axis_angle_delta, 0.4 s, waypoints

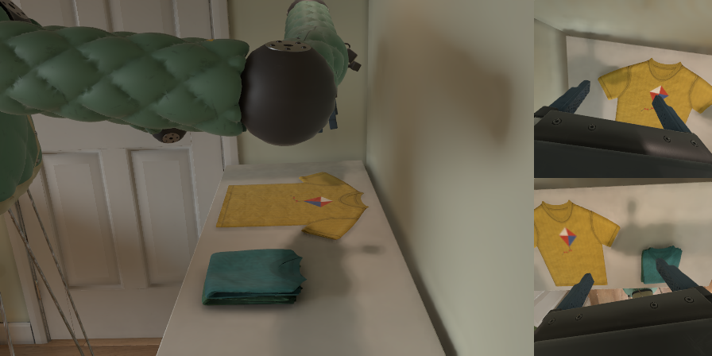R 736 75 1053, 0 0 -100, 0 -100 0, 110. L 886 430 967, 17 5 -98, -28 -95 -9, 110. Base. Camera 493 -974 1314, 13 93 -34, 99 -15 -5

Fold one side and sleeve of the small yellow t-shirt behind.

right position: 0.0 0.0 0.0; rotation: 0.98 0.18 -0.04 0.1
left position: -2.8 1.8 -2.7; rotation: -0.27 0.82 0.51 11.9
base: 0.0 0.0 0.0
